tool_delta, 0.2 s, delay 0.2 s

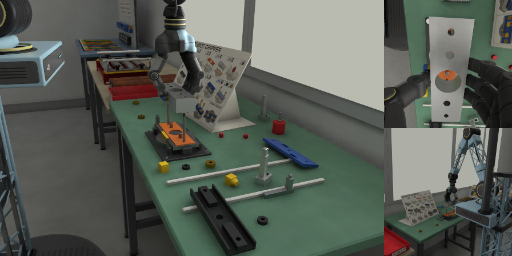R -47 247 944, 0 100 0, 93 0 36, 52, tips 0 -38 175, 30 37 178, 0 37 178, -30 37 178. Base. Camera 423, 0 36 93, 100 -1 0

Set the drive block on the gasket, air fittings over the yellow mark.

R498500507499500500485t500524492i500486497m500485497r500485497 B500500500
